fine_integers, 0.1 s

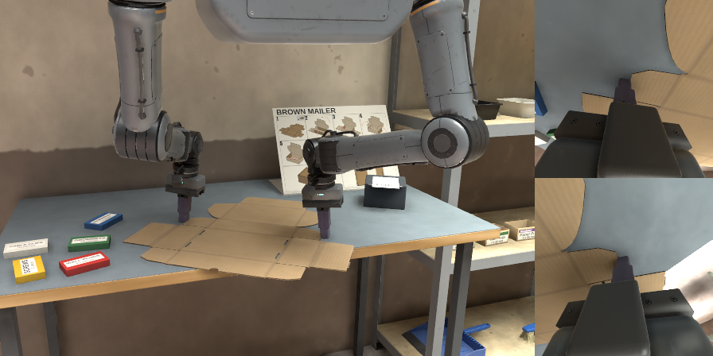R 268 -188 13, -6 -8 -100, -56 -82 10, 0. L 489 134 13, 5 7 -100, -56 -82 -9, 0. Base. Camera -779 305 467, 92 -30 -26, -31 -95 0
26800,-18831,1290,29171,-8929,-487,0,48893,13395,1288,-29208,8949,-409,0,0,0,0

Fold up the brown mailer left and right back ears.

29895,-19211,1291,29626,-7395,-303,24,48058,14949,1283,-29649,7392,-282,0,8,-3,1
